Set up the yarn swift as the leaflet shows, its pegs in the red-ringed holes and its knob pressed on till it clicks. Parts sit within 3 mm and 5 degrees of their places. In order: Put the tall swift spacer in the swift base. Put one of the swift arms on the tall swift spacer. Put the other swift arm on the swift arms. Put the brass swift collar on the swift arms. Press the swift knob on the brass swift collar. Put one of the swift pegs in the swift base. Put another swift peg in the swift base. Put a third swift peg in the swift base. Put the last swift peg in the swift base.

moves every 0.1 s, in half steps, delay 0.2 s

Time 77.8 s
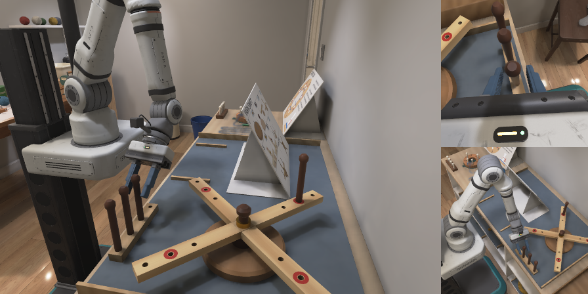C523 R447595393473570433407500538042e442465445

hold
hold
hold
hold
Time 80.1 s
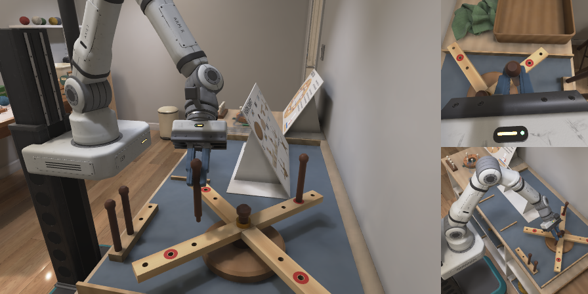C523 R489572363496570428400500506015e439464442

R583498433500486500500
R584500434500488500500
R586500432499488499500
R584502434499488499500
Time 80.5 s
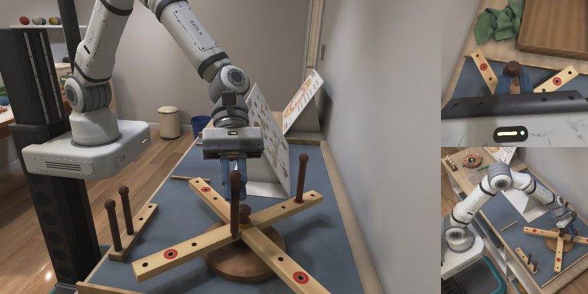C523 R507571349503570428400500495015e447472434

R577504438499492499500
R568508446499494499500
R548516460
R529522475
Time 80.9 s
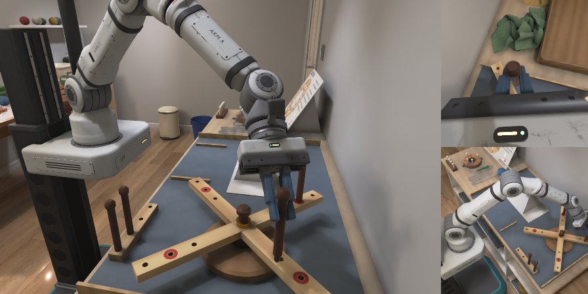C523 R525571335509569429401500488015e456485426

R514516488
hold
hold
hold
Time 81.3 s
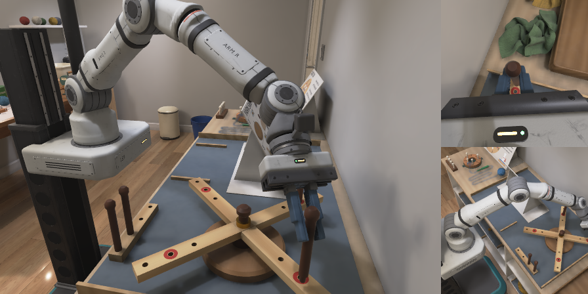C523 R532575329510569428401500486015e461493422

R502502516500500500509
R504506528
R502510527
R502514516
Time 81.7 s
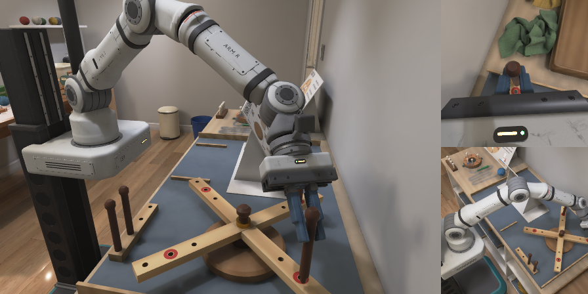C523 R533575330510569428401500486015e461493423

R502516507503500500509
R500516503503500500509
R499514501500500500509
R499514501
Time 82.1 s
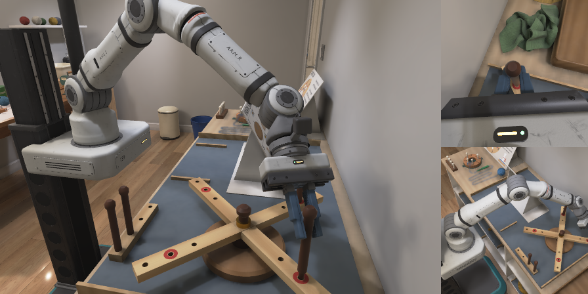C523 R533578334510569429401500486016e462493424

R500514500500500500509
R500512500
R500508500
hold
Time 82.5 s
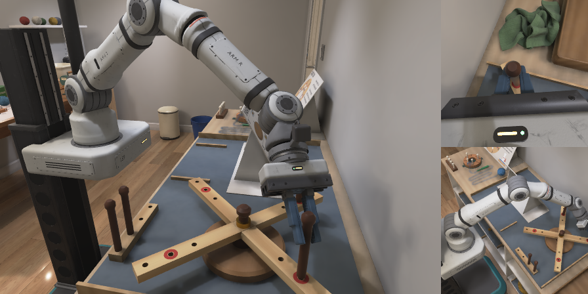C523 R533581334510569429401500486016e462494424

hold
hold
R499500499500500500518
hold
hold
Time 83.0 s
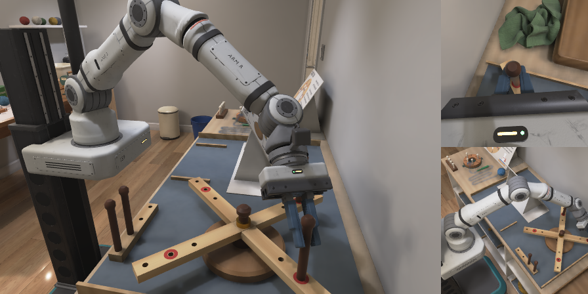C523 R533582334510569429401500486016e463494423

hold
hold
hold
R499496504
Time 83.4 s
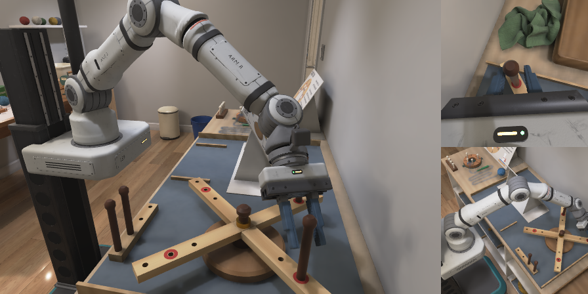C523 R533582334510569429401500486034e463494423

R496486521
R494476541
R484478567
R473484584500502500500
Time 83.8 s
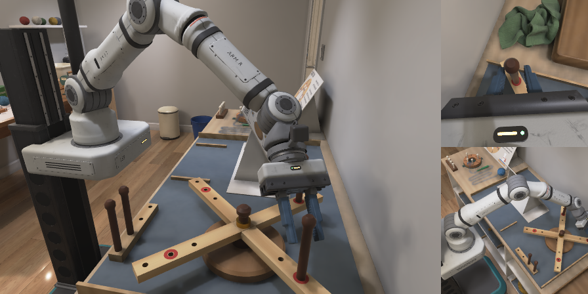C523 R533581337510569429401500486034e462493424

R455488592500508500500
R436490588500514500500
R419492575501516501500
R407492561501518501503
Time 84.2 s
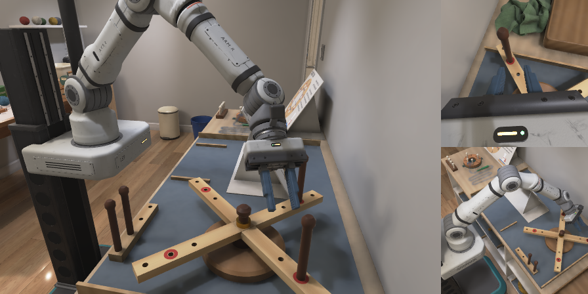C523 R525577354508569428401501490034e458482434

R397490548501520501500
R392490539501522501504
R389488533501522501500
R389488530501522501500
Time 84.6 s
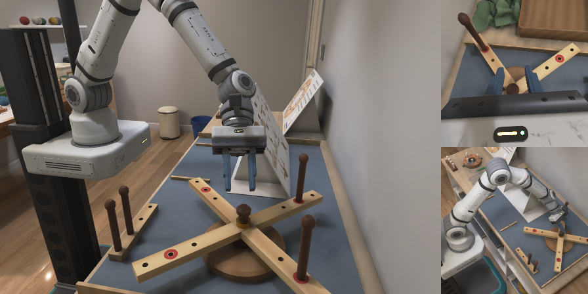C523 R505575367499569428400501502038e450471442

R388488532500520500500
R389490533500520500503
R392494539501520501500
R394498543501520501500
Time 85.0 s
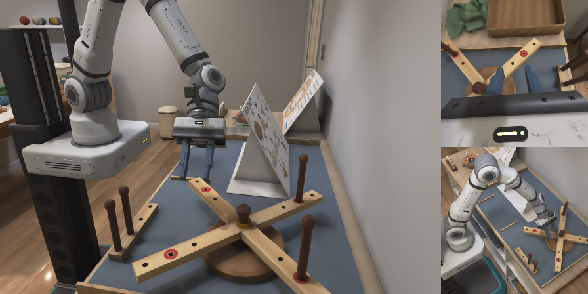C523 R482573374489569429401501517041e438463447

R395506547500520503500
R401516547500520503500
R416534539501518501500
R433544525500514500500
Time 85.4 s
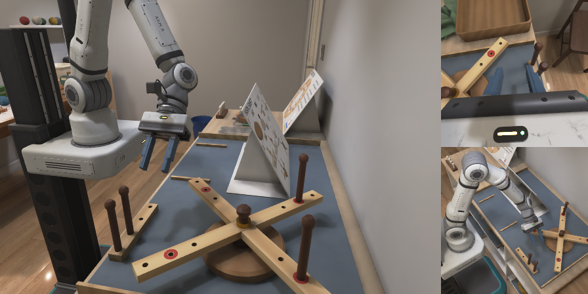C523 R460573383478569431405500530041e428457452

R456544508500508500500
R477536495
R491522492
hold
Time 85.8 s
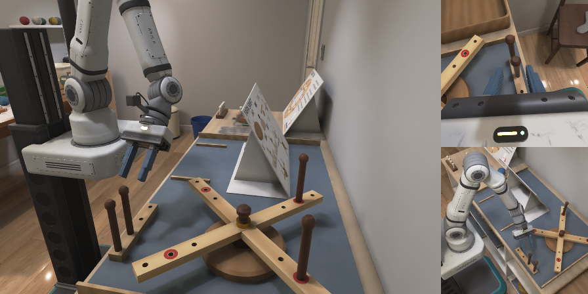C523 R448582388473570433407500538041e429457450

hold
hold
hold
R495518490
R491536480
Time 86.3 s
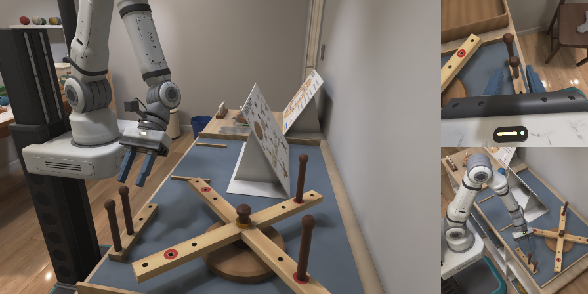C523 R447584387473570434408500538041e430458448

R488544472
R488542472
R489534479
R494524486
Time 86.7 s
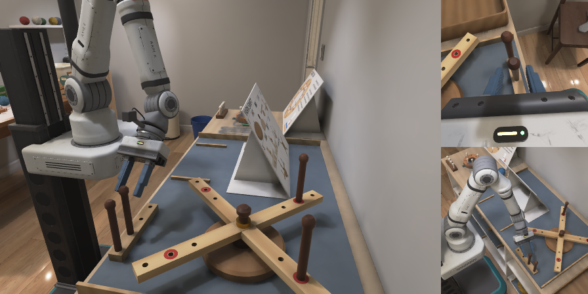C523 R445590383473570434408500538041e435462442

R497512492
hold
hold
R499500501500500500466
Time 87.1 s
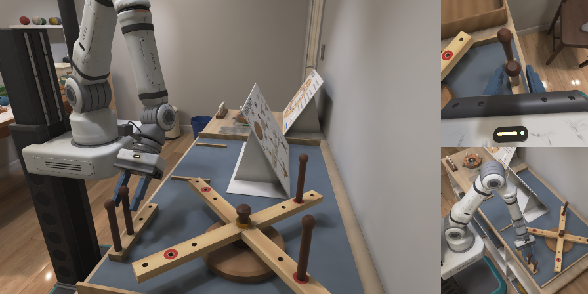C523 R444595380473570434407500538041e438466437

hold
hold
hold
hold
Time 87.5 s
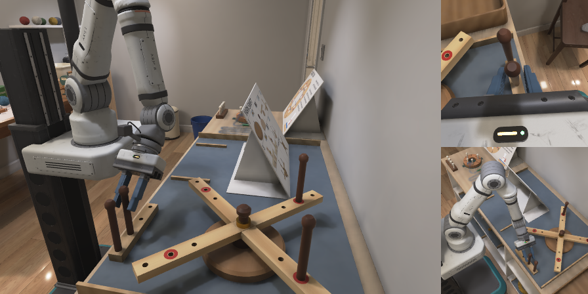C523 R444595380473570434407500538028e438466437

hold
hold
hold
R500480500
R503460500499498501500
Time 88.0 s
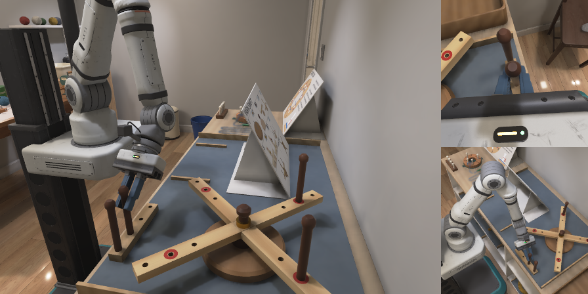C523 R444595380473570434407500538015e438466437

R510444504500492500500
R521438509500484500500
R540438516500474500500
R559444525500466500500
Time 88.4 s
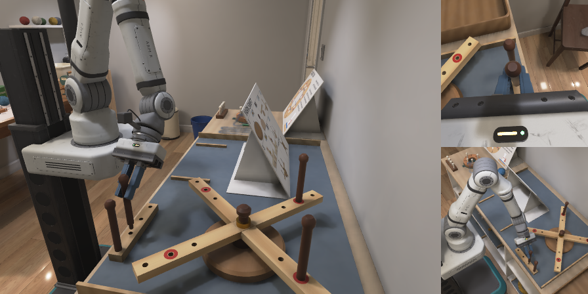C523 R445587380475570433406500534015e433461442

R572452532500464500500
R576458536500464500500
R579464536500462500500
R580468537500462500500
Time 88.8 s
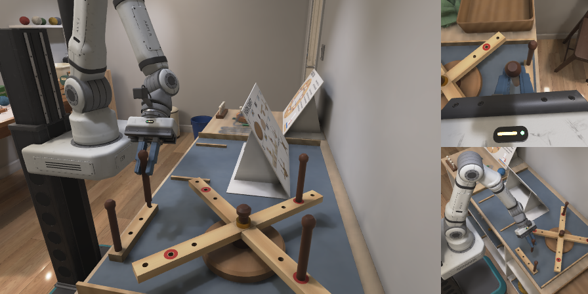C523 R458575386492569428401500511015e424455453

R582474539501462499500
R582480539501464499500
R576490536501464499500
R570500533500464500500
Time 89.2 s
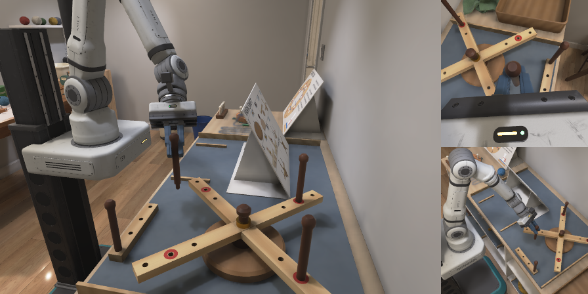C523 R475569394512570429401500483015e420453460

R556516528500466500500
R540530521500472500500
R523534513501482499500
R511530505501490499500
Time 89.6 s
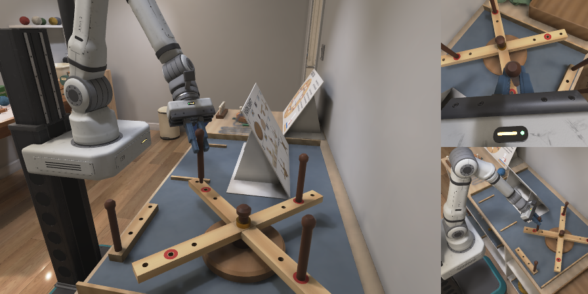C523 R489570401529570434409499459015e422453461

R501518501
hold
hold
R500500500
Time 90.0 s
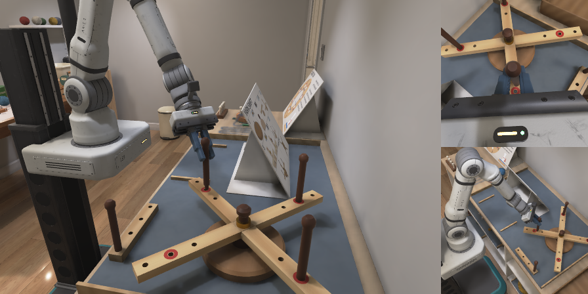C523 R491576402534570437412500453015e427455459

R500500503500500500509
R498502514
R495504523
R495508523
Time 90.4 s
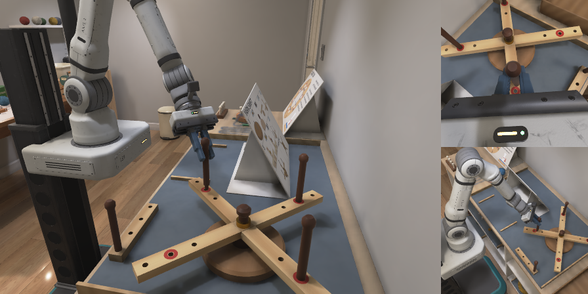C523 R491576402534570437412500453015e427455459

R498512514500500500509
R499516507501500501509
R499516501501500501509
R500514500
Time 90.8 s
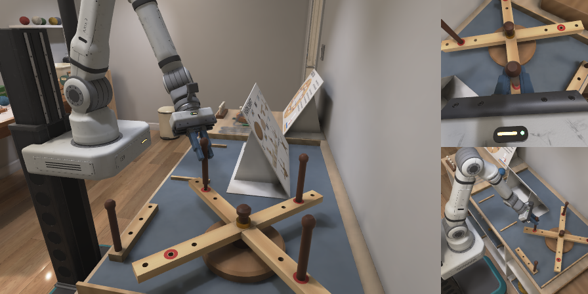C523 R490578407534570437412500453016e428455460

R500514500500500500509
R500514500
R500512500
hold
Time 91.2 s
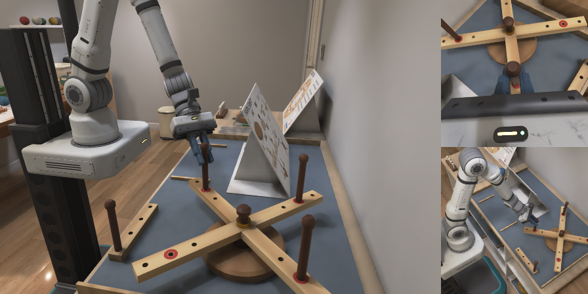C523 R490581407533570437412500453016e431457459

R497502500
hold
R500500500
hold
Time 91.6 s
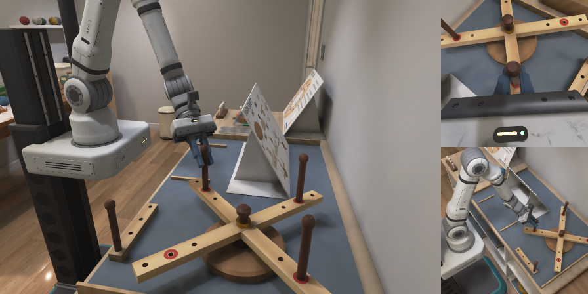C523 R490582407533570437412500453016e433457458

hold
R500500500500500500518
hold
hold
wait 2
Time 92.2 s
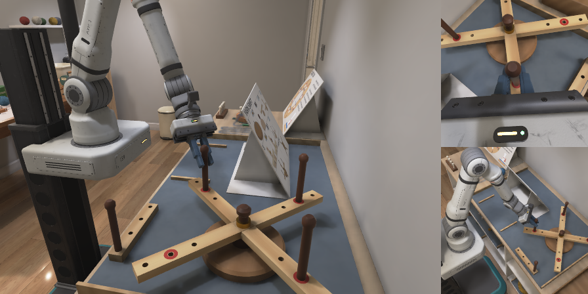C523 R490582407533570437412500453016e433457458

hold
R496494507500504500500
R488486522500508500500
R479476540500512500500
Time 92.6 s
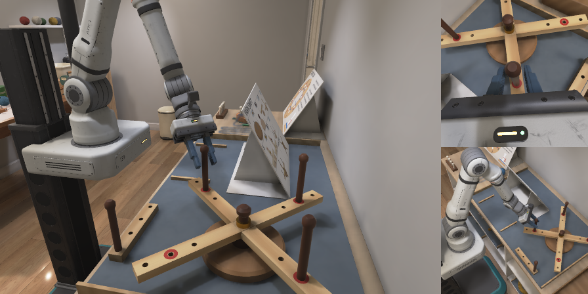C523 R490582407533570437412500453034e433457458

R468470552499518499500
R453468547499526501500
R441470524499534501500
R435472491500536500503
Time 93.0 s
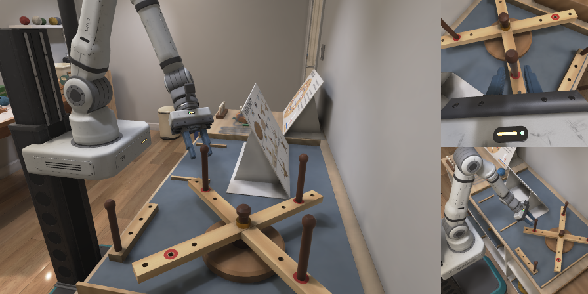C523 R486578414528570434408500461034e428455464

R434478457500536500500
R434484430500536500500
R440492415500534500500
R442500410499528501503
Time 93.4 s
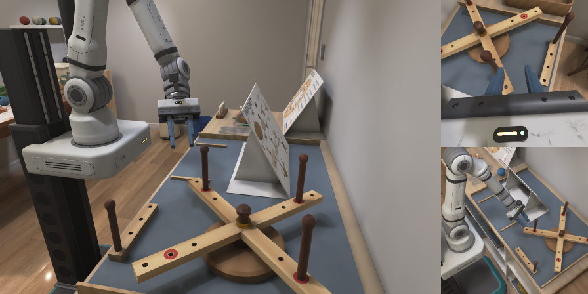C523 R473572413510570429401500486037e420452467

R442508407499526501500
R444514408499524501500
R441522411500522500500
R443530421500518500500
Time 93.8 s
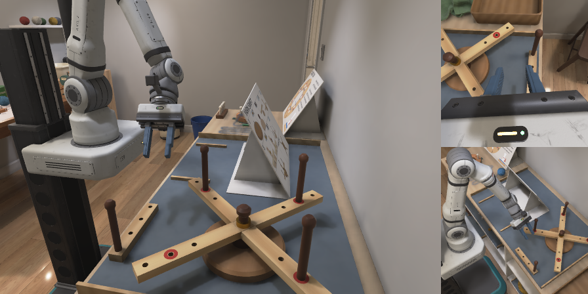C523 R460572395494570429400500508040e419452460

R444538434499512501500
R455542452497506500503
R467538468
R481528482
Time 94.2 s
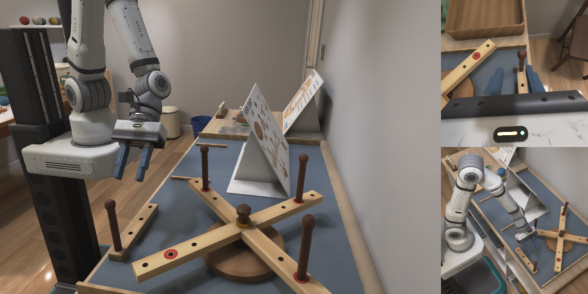C523 R448578378485570430402499521040e423456448

hold
hold
hold
hold
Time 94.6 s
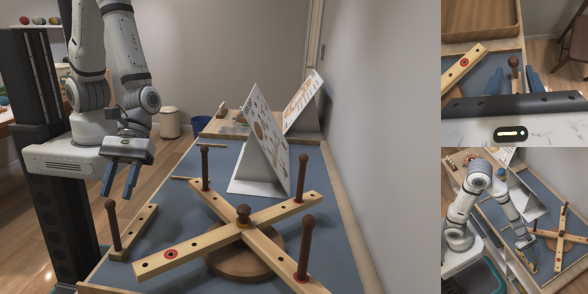C523 R443584373484569430402500522043e425458442

R500500500
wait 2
R497518489
R494534478
R495542470503498500500
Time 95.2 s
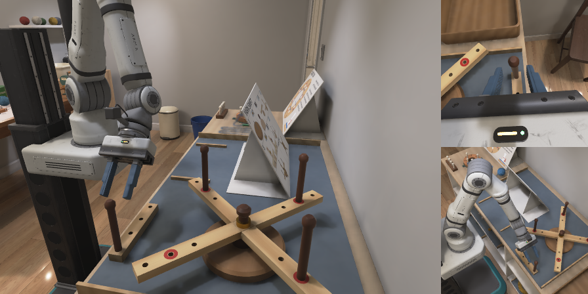C523 R443584373484569430402500522043e425458442

R494540472
R495534479500500500500
R495524485
R498512493
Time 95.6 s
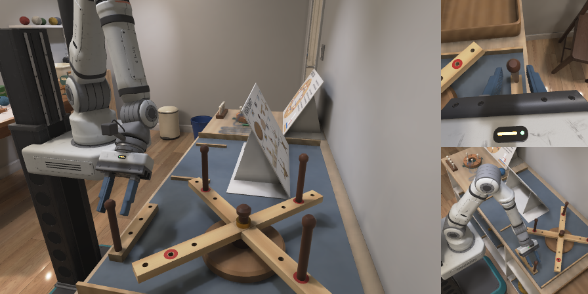C523 R442592368485570430402500521043e429463433

hold
hold
R500500500500500500464
hold
